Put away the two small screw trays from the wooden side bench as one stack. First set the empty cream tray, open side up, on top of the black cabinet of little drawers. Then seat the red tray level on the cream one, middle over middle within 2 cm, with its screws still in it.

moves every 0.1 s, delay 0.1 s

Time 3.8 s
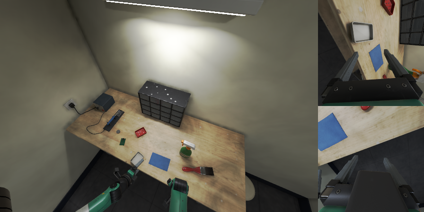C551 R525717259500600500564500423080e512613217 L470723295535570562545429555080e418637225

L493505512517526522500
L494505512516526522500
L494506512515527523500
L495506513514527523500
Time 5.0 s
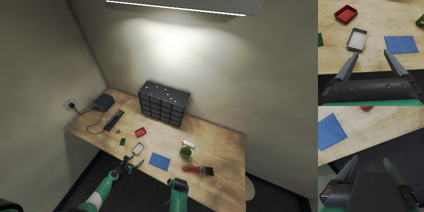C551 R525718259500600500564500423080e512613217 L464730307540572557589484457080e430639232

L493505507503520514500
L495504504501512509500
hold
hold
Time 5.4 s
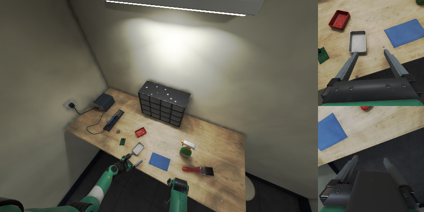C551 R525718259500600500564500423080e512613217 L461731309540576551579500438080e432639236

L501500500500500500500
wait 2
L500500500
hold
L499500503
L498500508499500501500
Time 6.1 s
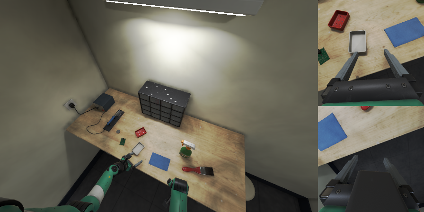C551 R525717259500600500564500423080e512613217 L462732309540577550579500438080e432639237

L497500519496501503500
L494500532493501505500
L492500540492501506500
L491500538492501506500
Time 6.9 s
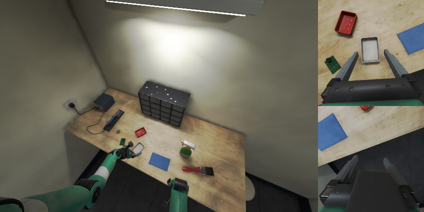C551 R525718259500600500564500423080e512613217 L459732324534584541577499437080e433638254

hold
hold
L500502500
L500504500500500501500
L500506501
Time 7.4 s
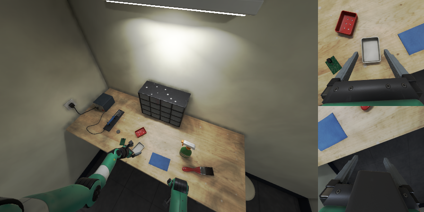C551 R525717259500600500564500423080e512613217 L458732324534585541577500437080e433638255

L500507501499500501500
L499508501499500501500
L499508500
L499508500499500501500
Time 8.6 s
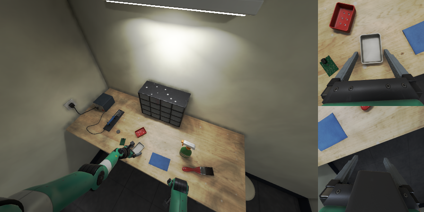C551 R525718259500600500564500423080e512613217 L458738325532587539577500436080e435634267

hold
L500500500500500500480
hold
hold
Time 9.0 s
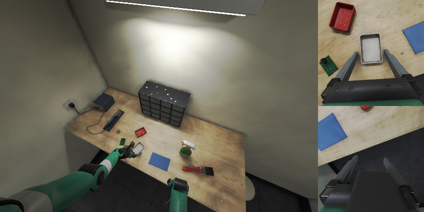C551 R525717259500600500564500423080e512613217 L458738325532587539577500437078e435634266

hold
hold
L500498500500500500495
L500495500
L500490500
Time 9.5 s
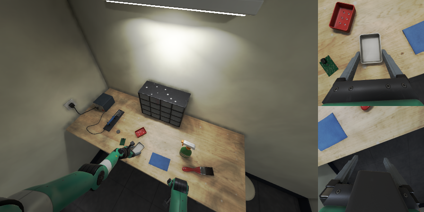C551 R525717259500600500564500423080e512613217 L458738325532587539577500437064e435634266

L500484500
L500477500
L500473500
L500474499
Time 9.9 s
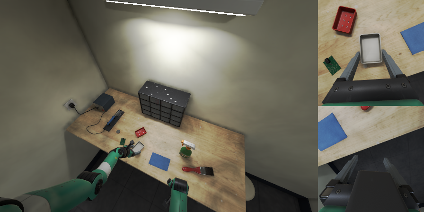C551 R525717259500600500564500423080e512613217 L458734325531587539577500436064e434637258

L500478500
L500486500
hold
hold
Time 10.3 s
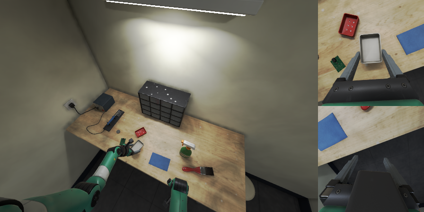C551 R525717259500600500564500423080e512613217 L458726325531587539577500437064e433638251

hold
hold
B500503497
B502513488
B505527475
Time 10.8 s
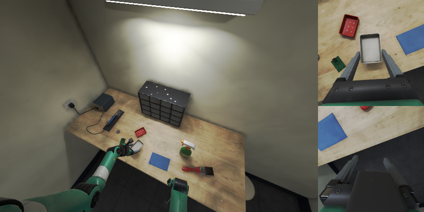C551 R525718259500600500564500423080e512613217 L458726325532587539577500436064e433638250

B509542462
B512553451
B513561444
B514564441
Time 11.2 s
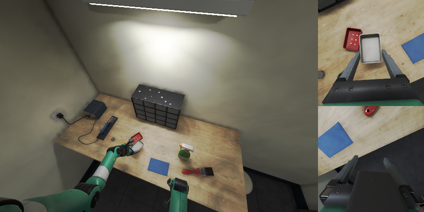C552 R519712262500600500562500422080e507608219 L454720329532587538576501435064e428633252

B514563441
B513558446
B511550453
B508538465
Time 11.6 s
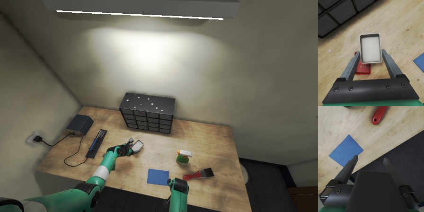C551 R516713257500600500562500422080e504608214 L451721325532587538576501435064e425633248

B505524478
hold
hold
hold
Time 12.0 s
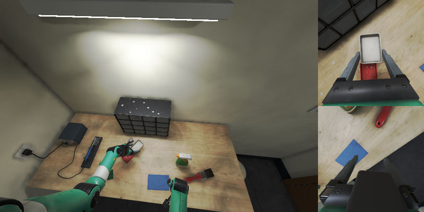C551 R527712258500600500565500424080e515608216 L459720323531587539578500438064e436633248

hold
hold
hold
L501491502500501500500
L502479504500503499500
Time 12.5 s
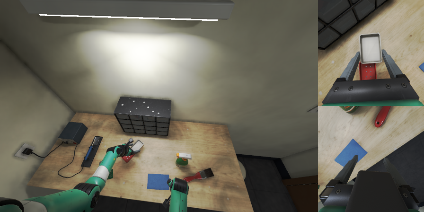C551 R527712258500600500565500424080e515608216 L459720323531587539578500438064e436633248

L503461508500505498500
L504446511500507498500
L505435514500509498500
L506429514499511498500
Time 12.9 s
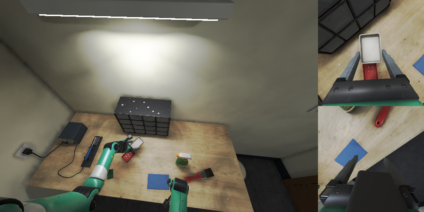C551 R527712258500600500565500424080e515608216 L460708325534586538575499434064e435633246

L506428514499512499500
L506427514499512500500
L506428515499512501500
L506428516499512501500
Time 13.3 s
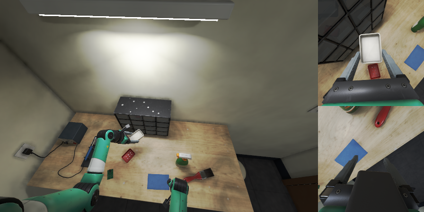C551 R527712258500600500565500424080e515608216 L462684330539586533566499425064e435633249

L507431522500511501500
L508434529500511501500
L510442540501509500500
L512451550501508500500
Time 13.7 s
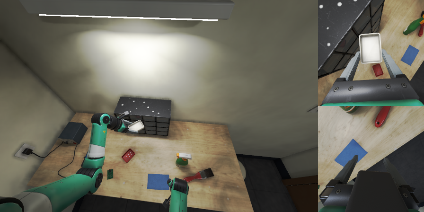C551 R527712258500600500565500424080e515608216 L464662337542587528556499417064e435630262

L512466557501506500500
L513479560501505501500
L512489558
L511496554
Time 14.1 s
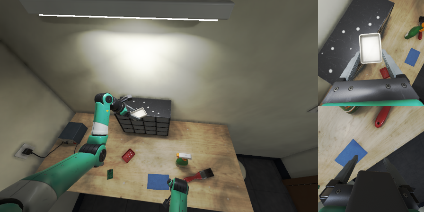C551 R527712258500600500565500424080e515608216 L468651355543587525550500413064e437619282

L509499549
L508502545501499500500
L506506537
L505511528
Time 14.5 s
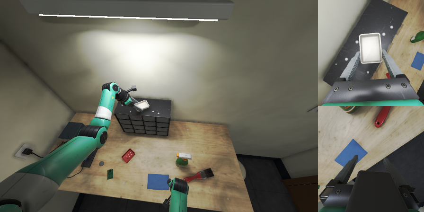C551 R527712258500600500565500424080e515608216 L471651371543587524549500413064e439606295

L502515517501499500500
L501515508
L500511503
hold
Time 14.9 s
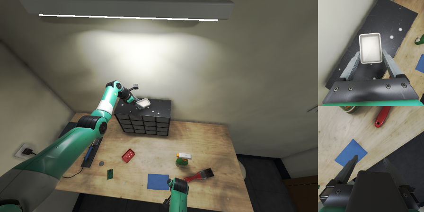C551 R527712258500600500565500424080e515608216 L472655377543586525550500413064e440597301

hold
hold
hold
L500501500
L500504500
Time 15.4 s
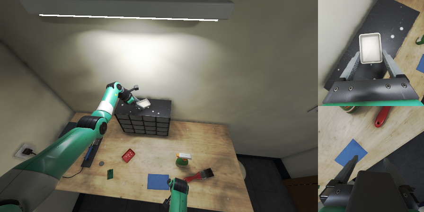C551 R527712258500600500565500424080e515608216 L472656377543586526550500414064e440597301

L500506500
L500507501
L500506501
hold
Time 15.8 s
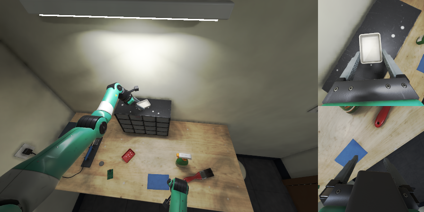C551 R527712258500600500565500424080e515608216 L472658377543586526550500414064e440597302

L500500500
L500500499
hold
hold
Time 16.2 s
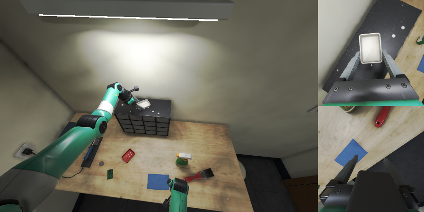C551 R527712258500600500565500424080e515608216 L472658377543586526550500414064e440596302

hold
hold
L500500499500500500516
hold
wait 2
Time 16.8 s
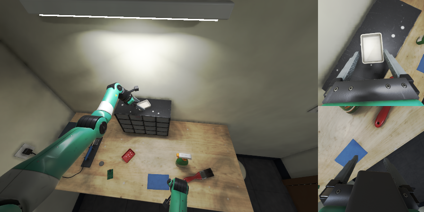C551 R527712258500600500565500424080e515608216 L472658377543586526550500414080e440597302

L500499500
L500491500
L499481499
L498475494500499500500
L495476486
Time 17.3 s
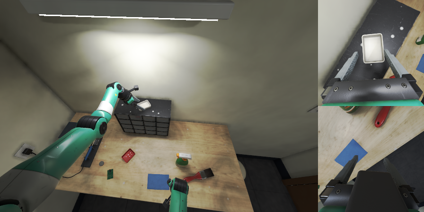C551 R527712258500600500565500424080e515608216 L472655377543586526550500414080e440597301

L491484476500498500500
L488492467500498500500
L485498460500497499500
L484500454500497499500
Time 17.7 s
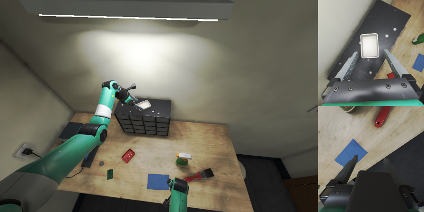C551 R527712258500600500565500424080e515608216 L469649371543586527552501415080e439606295

L481502449500496499500
L479505445500495499500
L478514442500494499500
L477523441500494499500
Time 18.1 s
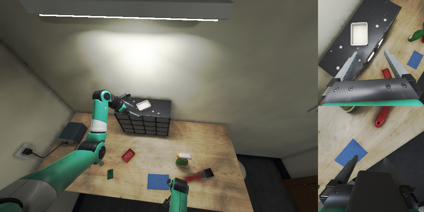C551 R527712258500600500565500424080e515608216 L464649355542586530556501417080e436619282

L478536444500494499500
L479546450500493499500
L482556459500492498500
L484562467500492498500
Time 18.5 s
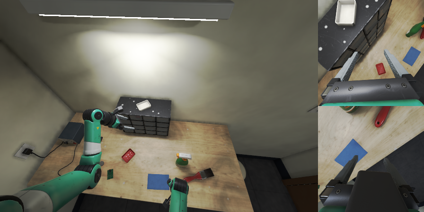C551 R527712258500600500565500424080e515608216 L457658337541585533562501421080e433629262

L486565472501492499500
L487567475501492499500
L487567475501493500500
L487568476501493499500
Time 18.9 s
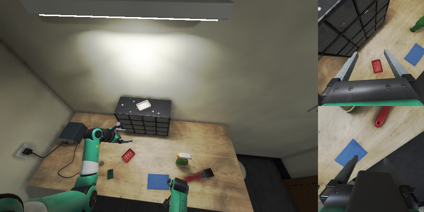C551 R527712258500600500565500424080e515608216 L452679327539584537569500427080e434633245

L486568476501493500500
L486568476501493499500
L487567476501494500500
L488565478501495500500
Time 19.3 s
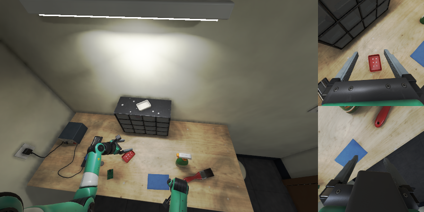C551 R527712258500600500565500424080e515608216 L448701319537583541574500433080e435634236

L491557482500496500500
L493547488
L496533494
L498522497500499501500
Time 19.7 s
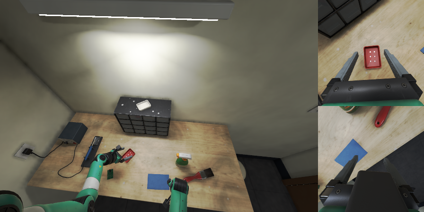C551 R527712258500600500565500424080e515608216 L445721313536583543577500436080e434634239

hold
L499505499
hold
hold
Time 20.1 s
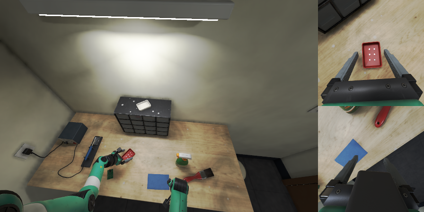C551 R527712258500600500565500424080e515608216 L445726312535583544577500437080e433634242

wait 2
L500502500
L500504500
L500506500
L501507500
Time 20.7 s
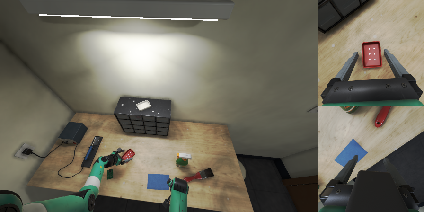C551 R527712258500600500565500424080e515608216 L444727312535583544577500437080e433634242

L501508500
L500508500
L500508500
L500507499
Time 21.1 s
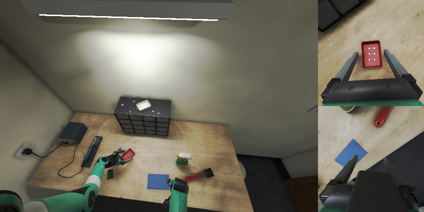C551 R527712258500600500565500424080e515608216 L445729312535583544577500437080e432633245

L500507500
L500507500
hold
L500503500
